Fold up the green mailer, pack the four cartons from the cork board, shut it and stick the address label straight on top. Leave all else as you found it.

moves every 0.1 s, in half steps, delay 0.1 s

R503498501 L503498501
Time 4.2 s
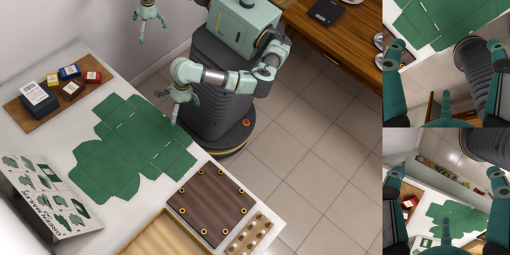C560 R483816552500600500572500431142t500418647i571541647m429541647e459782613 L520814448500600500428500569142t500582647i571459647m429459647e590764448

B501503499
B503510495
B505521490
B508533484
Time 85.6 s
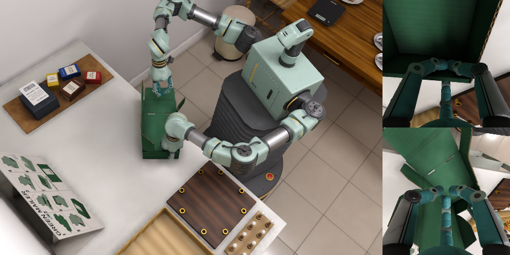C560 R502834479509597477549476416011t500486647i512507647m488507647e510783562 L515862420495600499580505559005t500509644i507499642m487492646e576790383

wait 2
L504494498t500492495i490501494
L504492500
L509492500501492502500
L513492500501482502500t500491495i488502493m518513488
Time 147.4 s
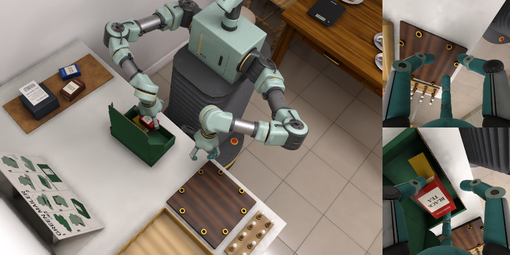C560 R494842453511598514598491484072t500452647i531518645m459525647e455781507 L544827404497600492485508599047t500531646i527484647m473484647e616771402

R497498499m511487497
R486504480498500501500
R470510459496500502500t500510499i501500501m510488498
R458516442t500509499i502501501m508489498
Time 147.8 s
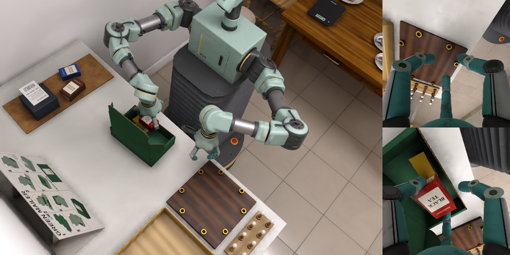C560 R494842452511599513598492484069t500453647i528516644m459525647e456781507 L545827404497600492485507599047t500531646i527484647m473484647e616771402

R456522439497502503500t500508499i503502501m507489499
R465534452497502503500i503502501m506490499
R477548469t500507499
R487558486t500509499i499499500m509489498
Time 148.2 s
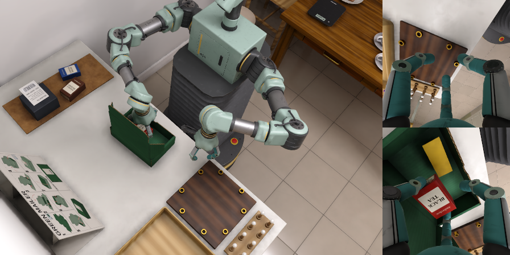C560 R488846442510599512598492483071t500453647i530518646m459525647e459785502 L544827404497600492485507599047t500531646i527484647m473484647e616771402

R496566495t500511499i497498499m511487498
R498564501t500511498i496498498m512487497
R501562502i498499499
R502554504t500510499i501500500m510488498
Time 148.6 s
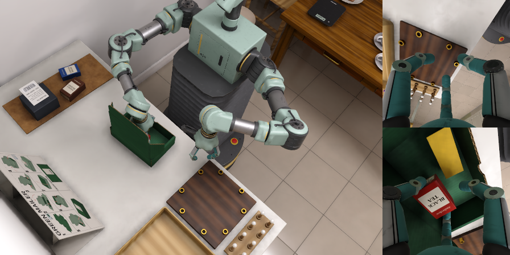C560 R486856440509599512598493483070t500453647i529517645m459525647e459793500 L544827404497600492485508599047t500531646i527484647m473484647e616771402

R502546504t500507499m507492499
R502530504t500502500i501500500m502497500
Rt500499500m499500500
R499504503t500498500i501501500m498500500
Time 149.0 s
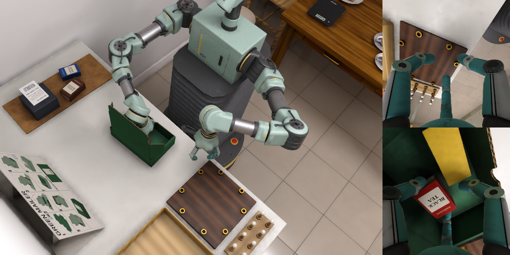C560 R486864440509599512598493483070t500452647i529516645m459526647e459798500 L544827404497600492485507599047t500531646i527484647m473484647e616771402

Rt500497500i503502500m497501500
Rt500496500i504503500m496501500
Rt500492500i516509501m492504500
Rt500495500i515509502m494502500
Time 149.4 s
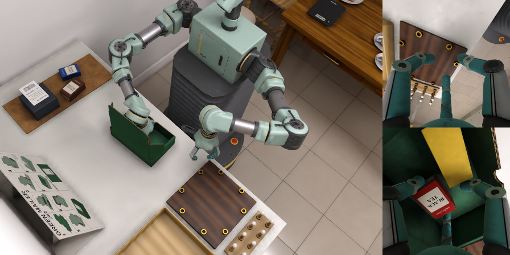C560 R486865440509599512598493483077t500449647i532518645m456527647e459799500 L545827404497600492485507599047t500531646i527484647m473484647e616771402

Rt500498500i512507501m498500500
Rt500501500
hold
Ri502501500m501499500
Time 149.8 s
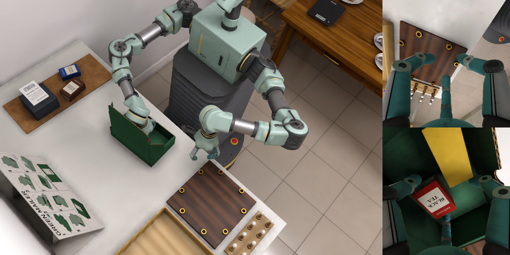C560 R486865440509599512598493483094t500444647i547527646m451528647e459799500 L544827404497600492485507599047t500531646i527484647m473484647e616771402

hold
hold
hold
hold
R498496505
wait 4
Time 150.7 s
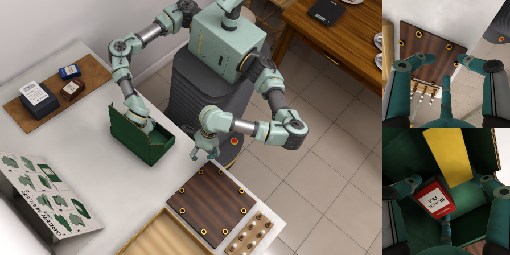C560 R486865441509599512598493483095t500445647i548528646m452528647e459799501 L544827404497600492485507599047t500531646i527484647m473484647e616771402

R503474501
R503448501i499499500
R505424511501502502500t500504500i494497500m505497500
R504418529506504504500t500499500i499500500m501500500
R503434558510508508500t500504500i495497500m505497500
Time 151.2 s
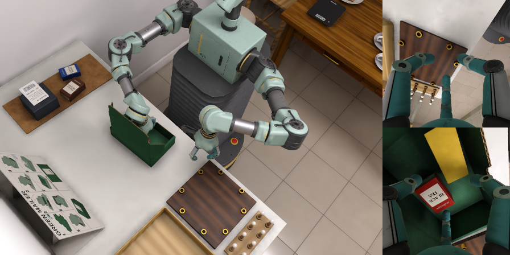C560 R486859441509599512598493483092t500446647i546527646m453527647e459795501 L544827404497600492485507599047t500531646i527484647m473484647e616771402

R504460584517512512500t500499500i502501500m499501500
R503488598517514514500
R503508593517514512500
R502512567513510509500
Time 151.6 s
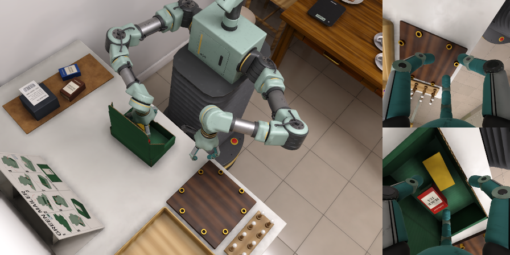C560 R486851451504598518597500478090t500446647i545526646m454527647e456785505 L545827404497600492485507599047t500531646i527484647m473484647e616771402

R502510539m499500500
hold
hold
hold
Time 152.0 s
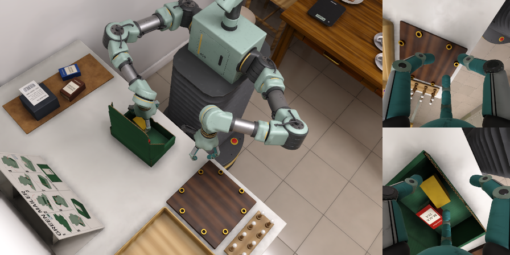C560 R487853459501597523596505473092t500446647i546527646m453527647e454784507 L544827404497600492485507599047t500531646i527484647m473484647e616771402

hold
R499514503
R499530503
R501542502
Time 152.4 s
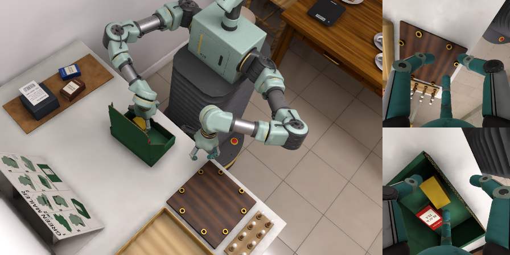C560 R487854459501597523596506473092t500446647i546527646m453527647e454784507 L545827404497600492485507599047t500531646i527484647m473484647e616771402

R501542502
R501538502
R502532504t500504500i496498500m503498500
R502522504t500510500i495497500m509495500
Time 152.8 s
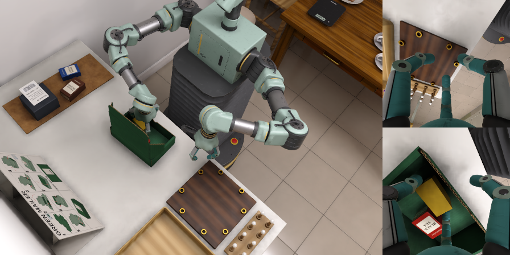C560 R487861459501597523596506474092t500446647i546527646m453527647e454789507 L544827404497600492485507599047t500531646i527484647m473484647e616771402

Rm504498500
Rt500499500i496497500m499500500
Ri496497500
Rt500504500i496498500m505496500
